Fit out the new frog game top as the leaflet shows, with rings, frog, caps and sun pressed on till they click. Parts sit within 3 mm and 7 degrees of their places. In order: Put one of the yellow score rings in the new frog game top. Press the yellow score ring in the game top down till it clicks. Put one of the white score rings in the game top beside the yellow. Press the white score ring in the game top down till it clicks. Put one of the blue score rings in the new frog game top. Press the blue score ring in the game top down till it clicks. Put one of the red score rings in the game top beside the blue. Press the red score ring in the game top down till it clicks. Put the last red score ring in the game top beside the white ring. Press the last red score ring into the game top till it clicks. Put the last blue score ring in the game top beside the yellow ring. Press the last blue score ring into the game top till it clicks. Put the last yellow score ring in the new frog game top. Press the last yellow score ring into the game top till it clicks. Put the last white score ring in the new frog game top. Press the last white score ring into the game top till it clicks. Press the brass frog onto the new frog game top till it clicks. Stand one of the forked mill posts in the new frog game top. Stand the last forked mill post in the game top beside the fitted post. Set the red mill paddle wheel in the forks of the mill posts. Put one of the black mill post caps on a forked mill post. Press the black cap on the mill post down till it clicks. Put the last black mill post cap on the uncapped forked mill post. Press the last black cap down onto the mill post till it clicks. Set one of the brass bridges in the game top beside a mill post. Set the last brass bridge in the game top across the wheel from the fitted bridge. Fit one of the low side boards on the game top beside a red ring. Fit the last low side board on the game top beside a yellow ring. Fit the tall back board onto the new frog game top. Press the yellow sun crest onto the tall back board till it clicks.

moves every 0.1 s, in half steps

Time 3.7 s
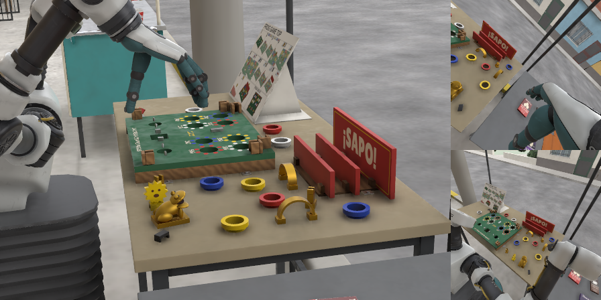C519 R472573524500600500596500529096t515488623i521606624m504606625r487607622l472604602e394580527

R497496501
R497494501
R496486501e501494498
R493476502e499486496
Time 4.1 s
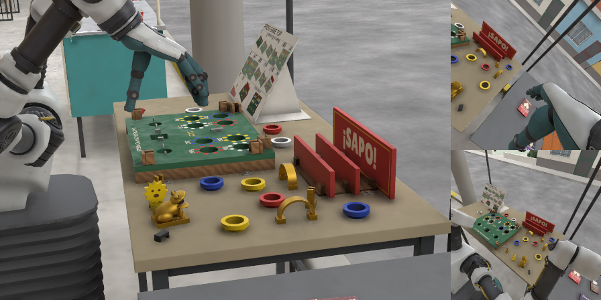C519 R472571524500600500596500529096t515488623i521606624m504606625r487607622l472604602e394579527

R491464501501500498500e498476493
R493458502e496466492
R496452501e496454494
R497444501e491438497
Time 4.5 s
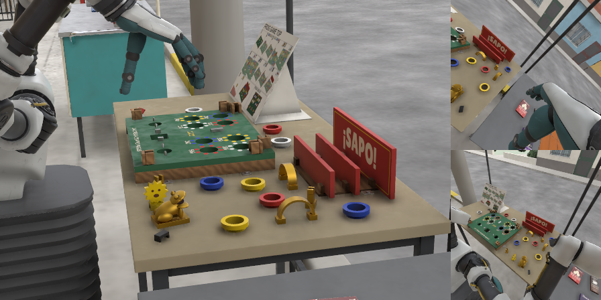C519 R471563524500600501596499529096t515488623i521606624m504606625r487607622l472604602e392571526

R497436501e487426502
R497436501e487426502
R499440502e490436499
R499446502e492442497
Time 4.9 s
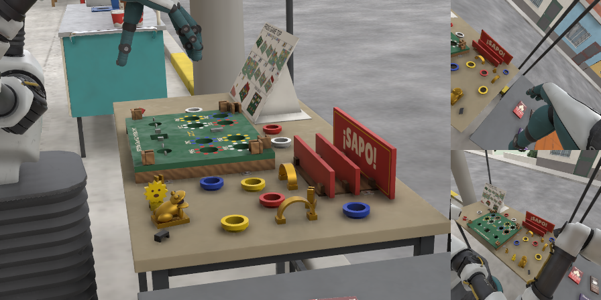C519 R471552524500600501596499529096t515488623i521606624m504606625r487607622l472604602e389556527

R499448502e493446496
R499448502e493446496
R499448504e495448496
R499448504e494446498
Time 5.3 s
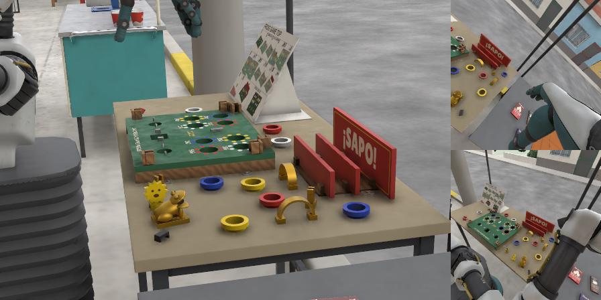C519 R471542524500600501596499529096t515488623i521606624m504606625r487607622l472604602e387544526

R499448504e494444500
R501450503e496446499
R501450503e496446499
R501452503e497450497
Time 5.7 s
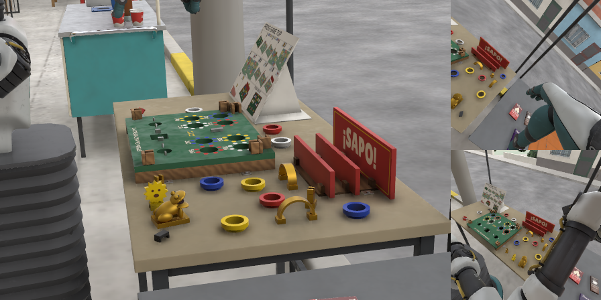C519 R471532524500600501596499529096t515488623i521606624m504606625r487607622l472604602e385532526

R501450503e496448499
R501450504e496446499
R501452504e498450499
R501452504e498450499
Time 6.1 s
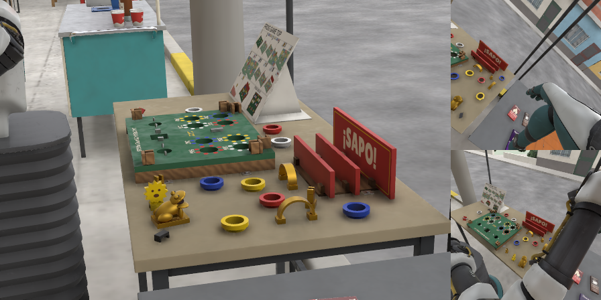C519 R471524524500600501596499529096t515488623i521606624m504606625r487607622l472604602e384521527

R501452503e498448499
R501450503e500448500
R501454503e501454498
R501452503e500450500
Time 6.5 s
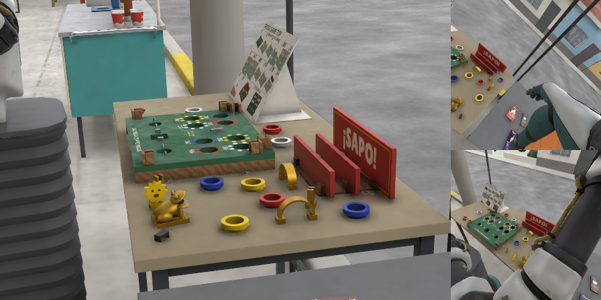C519 R471515524500600501596499529096t515488623i521606624m504606625r487607622l472604602e383511527

R502456505e501454498
R502456505e501456498
R502456505e503456499
R501456503e503456499
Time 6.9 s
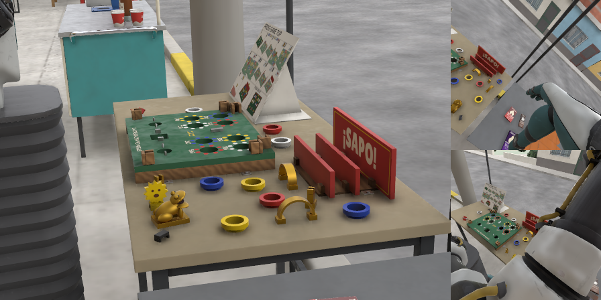C519 R472506524500600501596499529096t515488623i521606624m504606625r487607622l472604602e382501527

R501458503e503458499
R501460504e503462497
R501468504e505472491
R501478504499500502500e506486487
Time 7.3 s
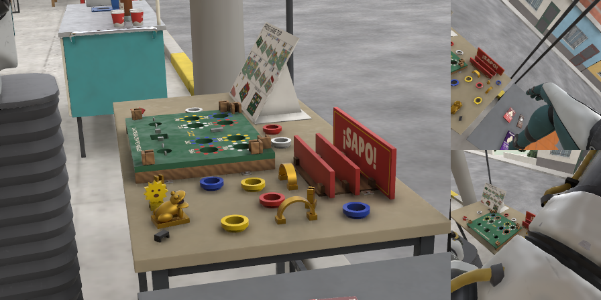C519 R472499524500600501596499529096t515488623i521606624m504606625r487607622l472604602e382493527

R503488503e508496490
Re506498496
hold
hold
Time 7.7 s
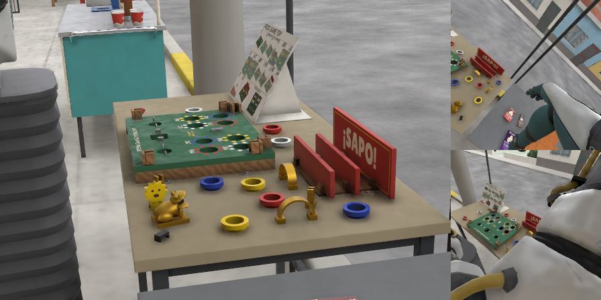C519 R472499524500600501596500529096t515488623i521606624m504606625r487607622l472604602e383492525

hold
R499494504
E498501
E481510
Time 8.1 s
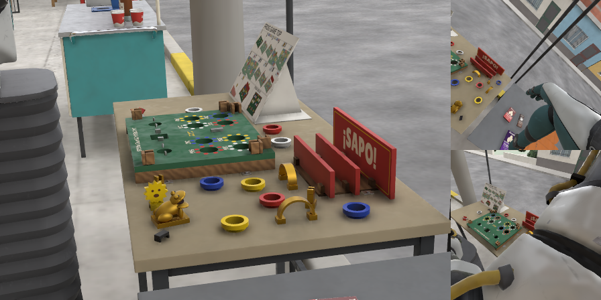C519 R472499524500600501596500529096t515488623i521606624m504606625r487607622l472604602e383492526

E452525
E420542
E400552
E402552
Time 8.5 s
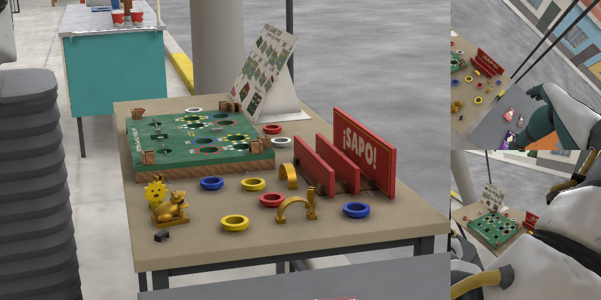C519 R472499524500600501596500529096t515488623i521606624m504606625r487607622l472604602e383492526

E425540
hold
hold
hold
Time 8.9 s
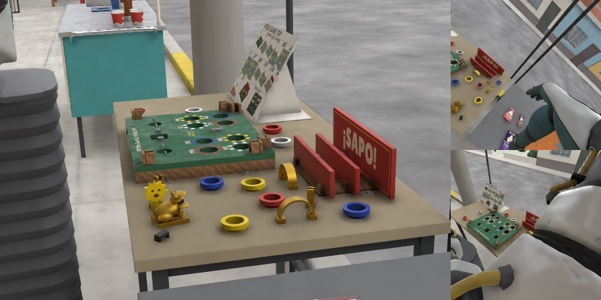C519 R472499524500600501596500529096t515488623i521606624m504606625r487607622l472604602e383492526

hold
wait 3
R501498504
R509508506498500500500
R524524509
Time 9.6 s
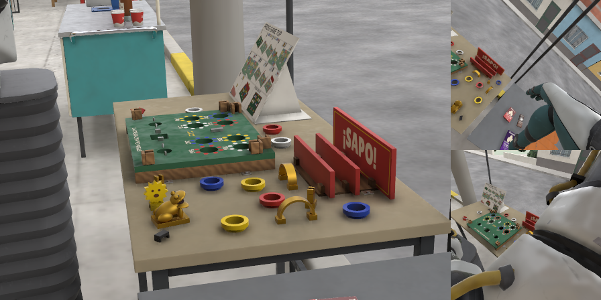C519 R472499524500600500596500529096t515488623i521606624m504606625r487607622l472604602e383492525

R541546512496498501500
R558568517494498501500
R570590525492496502500
R578608533492494502500
